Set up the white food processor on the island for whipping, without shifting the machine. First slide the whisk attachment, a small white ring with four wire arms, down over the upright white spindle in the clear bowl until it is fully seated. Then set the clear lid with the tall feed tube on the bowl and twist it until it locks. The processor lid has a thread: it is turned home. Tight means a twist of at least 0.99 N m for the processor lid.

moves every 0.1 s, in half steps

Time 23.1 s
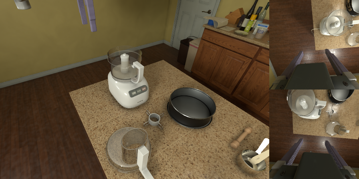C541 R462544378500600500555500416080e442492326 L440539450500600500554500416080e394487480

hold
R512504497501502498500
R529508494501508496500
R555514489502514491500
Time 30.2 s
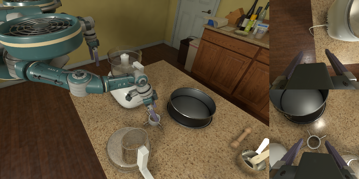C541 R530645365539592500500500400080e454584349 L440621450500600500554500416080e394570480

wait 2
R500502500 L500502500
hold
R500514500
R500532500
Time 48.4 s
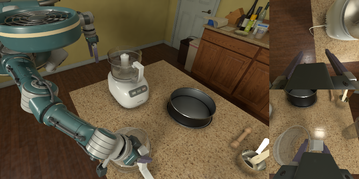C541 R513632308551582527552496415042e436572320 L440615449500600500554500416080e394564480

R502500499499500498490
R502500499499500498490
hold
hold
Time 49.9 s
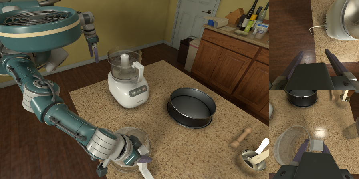C541 R513632308550582527552497415042e437573321 L440615449500600500554500416080e394564480

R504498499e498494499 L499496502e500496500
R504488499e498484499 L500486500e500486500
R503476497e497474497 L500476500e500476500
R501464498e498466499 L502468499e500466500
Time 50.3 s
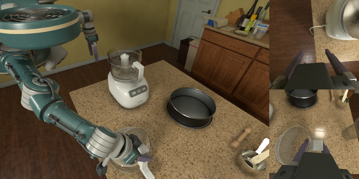C541 R513630308551582527552496415041e437570321 L440613450500600500554500416080e394561480

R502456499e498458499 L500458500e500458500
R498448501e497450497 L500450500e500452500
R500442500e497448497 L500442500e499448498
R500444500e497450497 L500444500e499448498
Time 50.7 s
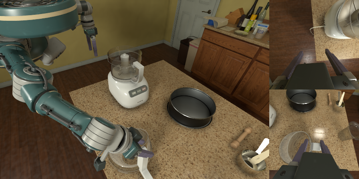C541 R513620308551582527552495415043e436561320 L440603450500600500554500416080e394552480

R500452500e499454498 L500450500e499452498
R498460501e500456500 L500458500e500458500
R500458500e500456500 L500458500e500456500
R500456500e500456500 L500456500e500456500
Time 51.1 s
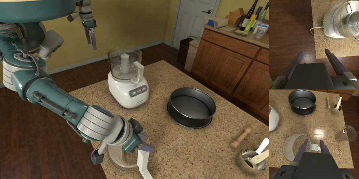C541 R513611308551582527552495415036e436552320 L440594450500600500554500416080e394543479

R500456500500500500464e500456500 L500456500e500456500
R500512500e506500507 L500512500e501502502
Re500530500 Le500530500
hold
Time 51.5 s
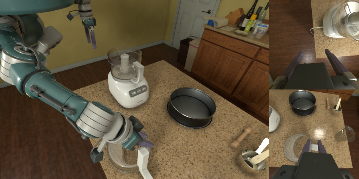C541 R513611308551582526552496415020e437550321 L439594450500600500554500416080e394542480

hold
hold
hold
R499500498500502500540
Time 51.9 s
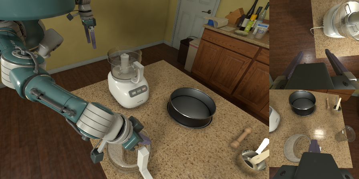C541 R514610308551582527552495415000e436551320 L440593450500600500554500416080e394542479

R501500496500504500540
R500500494501504502540
R501500496502504501540
R501500498502504499540
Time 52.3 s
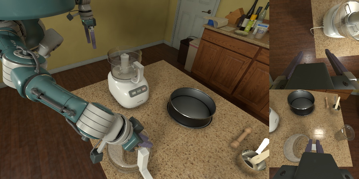C541 R514610307551582526550496413017e437551321 L440593450500600500554500416080e394542480

R500500500500502500540
R500500500500500500534
hold
R500500500
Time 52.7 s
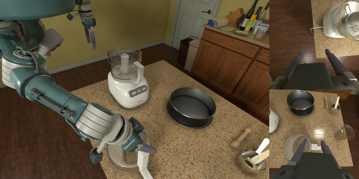C541 R514610307552582526549497413053e436551321 L440593450500600500554500416080e394542480

hold
hold
R500504500 L500504500
R500516500e500514500 L500514500e500514500
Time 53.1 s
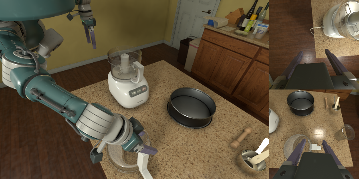C541 R514610307552582526549497413060e437551321 L440593450500600500554500416080e394542480

R500532500e500532500 L500532500e500532500
R500546500e501546502 L500548500e500546500
R500556500e505552505 L500558500e500552500
R500556500e505550505 L500554500e500552500
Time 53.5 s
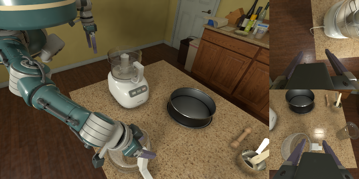C541 R514619307552582526549497413060e437559321 L440602449500600500554500416080e394550480

R500548500e502544501 L498546501e500546500
R500540500e500542500 L500540500e500540500
R500540500e500542500 L500540500e500540500
R499540498e500542500 L500540500e500540500
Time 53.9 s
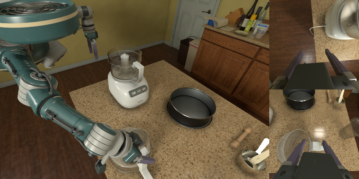C541 R514628307552582526549497413060e437568321 L440611450500600500554500416080e394559480

R500532500e497538497 L500532500e499536498
R500518500e495526495 L500518500e499526498
L500506500
hold
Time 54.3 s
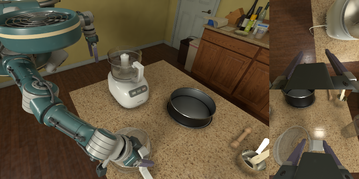C541 R514632307552582526549497413060e436573321 L439615450500600500554500416080e394564480

hold
R500502500
hold
R500502500500500500460
